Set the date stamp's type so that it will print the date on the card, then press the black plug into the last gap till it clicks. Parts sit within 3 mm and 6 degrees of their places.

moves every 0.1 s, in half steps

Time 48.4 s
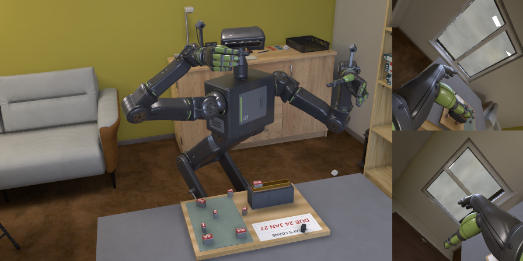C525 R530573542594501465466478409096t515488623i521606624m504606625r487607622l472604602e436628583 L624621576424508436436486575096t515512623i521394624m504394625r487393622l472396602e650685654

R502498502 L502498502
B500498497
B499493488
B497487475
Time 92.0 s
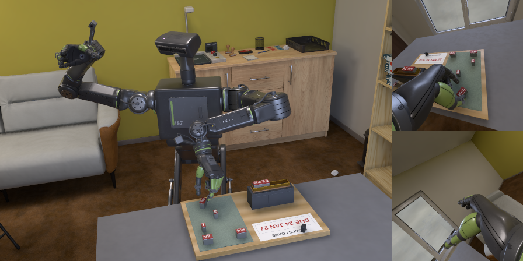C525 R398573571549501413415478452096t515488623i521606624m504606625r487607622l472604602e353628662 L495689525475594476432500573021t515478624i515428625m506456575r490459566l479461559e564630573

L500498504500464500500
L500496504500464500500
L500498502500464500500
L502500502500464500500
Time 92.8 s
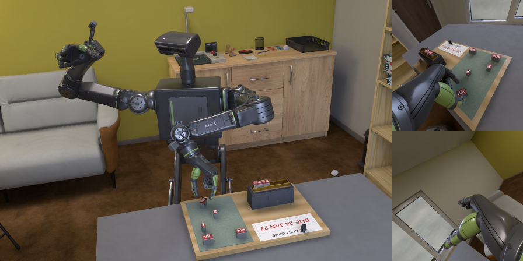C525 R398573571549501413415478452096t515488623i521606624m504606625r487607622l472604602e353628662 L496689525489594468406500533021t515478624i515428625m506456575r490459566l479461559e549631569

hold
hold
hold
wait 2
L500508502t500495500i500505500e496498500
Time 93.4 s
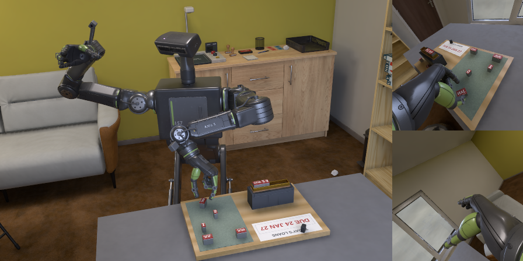C525 R398573571549501413415478452096t515488623i521606624m504606625r487607622l472604602e353628662 L496689525489594467405500532021t515478624i515428625m506456575r490459566l479461559e548631569

L500518502
L500520502i500505500
L500518502t500496500i500505500
L500510502i500505500
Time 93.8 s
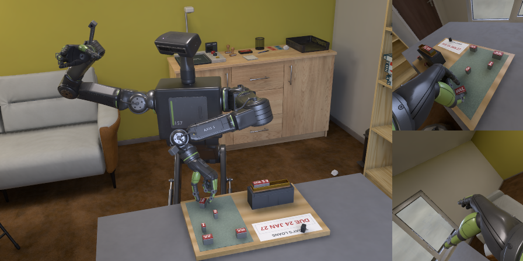C525 R398573571549501413415478452096t515488623i521606624m504606625r487607622l472604602e353628662 L495693525489594468405500532013t515473624i516434626m506456575r490459566l479461559e547633568

Lt500496500i500505500
Lt500496500i500505500
Lt500496500i500505500
Lt500499500i500502500
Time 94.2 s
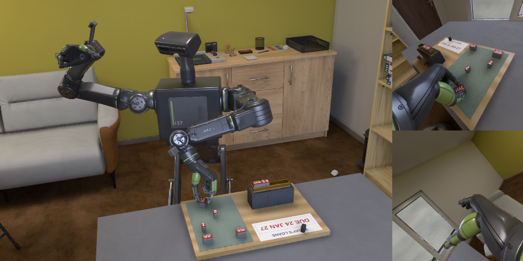C525 R398573571549501413415478452096t515488623i521606624m504606625r487607622l472604602e353628662 L495693525489594467405500532007t515470625i515439626m506456575r490459566l479461559e547633568

Lt500496499i501506498m500500499r500500499l500499499
L504496502t501491497i502510496m500500497r500500497l500500498
L508482502t501489496i502511496l501500497
L516466501500502500500i501509497m500500497r500500497l501499497
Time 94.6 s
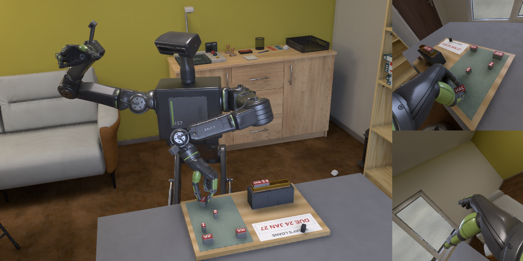C525 R398573570549501413415478452096t515488623i521606624m504606625r487607622l472604602e353628662 L496691525489594467405500532006t515469624i516441625m506456572r490460563l479461557e548633568

L538452502498510498500t501488497i501510497m500500497r500500497
L560444505496520494500m500500497r500500497l500500498
L568448505496530492500m500500497r500500497l500500498e579462530
L566460505495536490500e580468536
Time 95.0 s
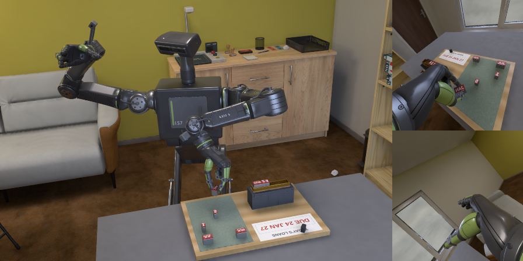C525 R398573571549501413415478452096t515488623i521606624m504606625r487607622l472604602e353628662 L508681526488594467412506548005t515468624i516440625m506456568r490460560l479460554e561626573

L564468505493536490500i502512496m500500497r500499497l500499498
L564470505493536490500
L564470503493536490500m500500497r500499498l500499498
L566474503491536490500
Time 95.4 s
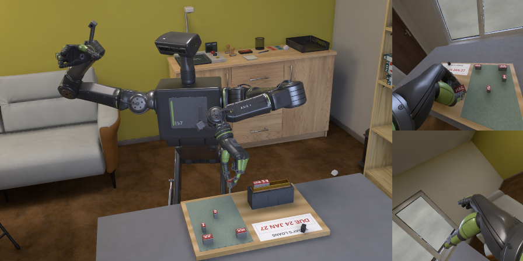C525 R398573571549501413415478452096t515488623i521606624m504606625r487607622l472604602e353628662 L521675527486593466430515569006t515469624i516441625m506456565r490459557l478459552e580623583

L566474503490536492500i502511496m500500497r500499499l500499499e589508567
L566472505490536494500e588514577
L566472505490536494500e586526582
L566474503488538493500e580536588
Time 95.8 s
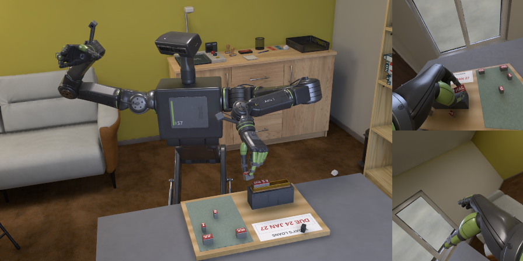C525 R398573571549501413415478452096t515488623i521606624m504606625r487607622l472604602e353628662 L535669528481591463452524584006t515469624i516441625m506456563r490458557l478458551e599627599

L566476503488538493500
L570482504488536495500
L576492504488532497500
L578506504490528497500
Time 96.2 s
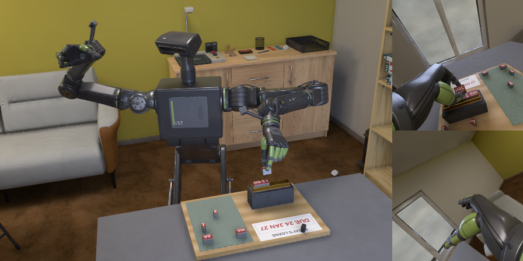C525 R398573571549501413415478452096t515488623i521606624m504606625r487607622l472604602e353628662 L551666529474589461476533591006t515469624i516441625m506456563r490458557l478458551e613638619

L554522503494518498500
L526530499
L508520498
L500508498500500500500
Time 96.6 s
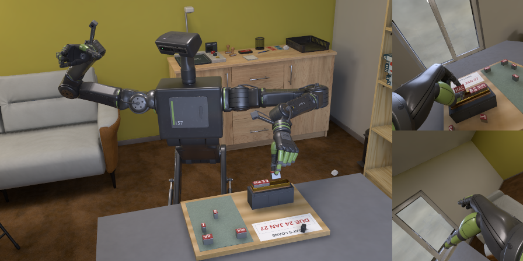C525 R398573571549501413415478452096t515488623i521606624m504606625r487607622l472604602e353628662 L556671529473588461481535592006t515469624i516441625m506456563r490458557l478458551e616644627

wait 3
L500498500
hold
L498498498
hold
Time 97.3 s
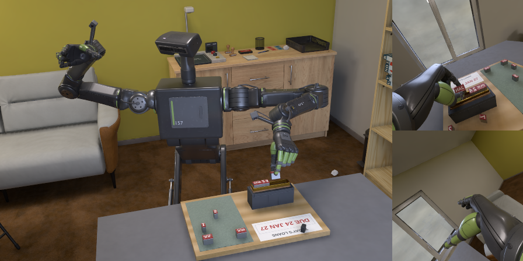C525 R398573571549501413415478452096t515488623i521606624m504606625r487607622l472604602e353628662 L556671529473588461481535592006t515469624i516441625m506456563r490458557l478458551e616644627

hold
hold
L496510500502498500500
L492520498502496498500
L494520498
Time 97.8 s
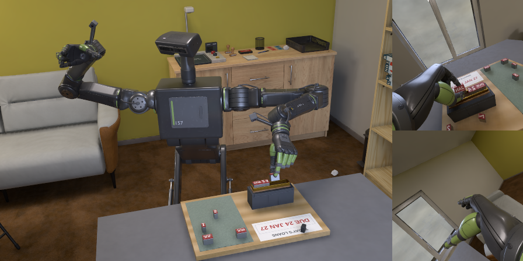C525 R398573571549501413415478452096t515488623i521606624m504606625r487607622l472604602e353628662 L555673528474589461480534592006t515469624i516441625m506456563r490458557l478458551e615643626

L496514500
L498508506502500500500
L498504508506500502500
L500500502518500503500
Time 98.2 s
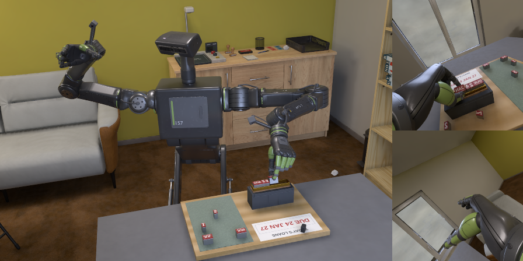C525 R398573571549501413415478452096t515488623i521606624m504606625r487607622l472604602e353628662 L555676529474589463479532592006t515469624i516441625m506456563r490458557l478458551e615644626

L502498494528500505500
L501502490532500506500
L499506488530500506500e486472467
L497506488526500505500
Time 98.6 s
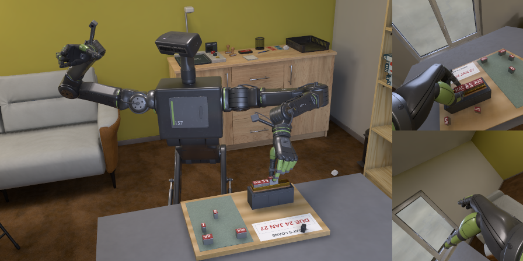C525 R398573571549501413415478452096t515488623i521606624m504606625r487607622l472604602e353628662 L555677528470594483478511597005t515468624i516440625m506456563r490458557l478458551e613639620

L497506488520500505500
L499506490514500503500
L500506494
L500504496502500500500
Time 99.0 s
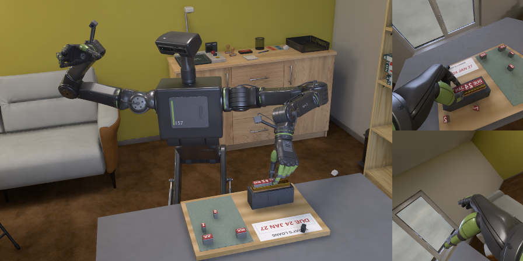C525 R398573571549501413415478452096t515488623i521606624m504606625r487607622l472604602e353628662 L554678527468594493478500598006t515469624i516441625m506456563r490458557l478458551e611636616

hold
L498500498
hold
Lt502491498i501508498m500499500r500499499
Lt501497499i501503499m500499500r500499500
L498498498t500501500i500499500m500501500r500501500
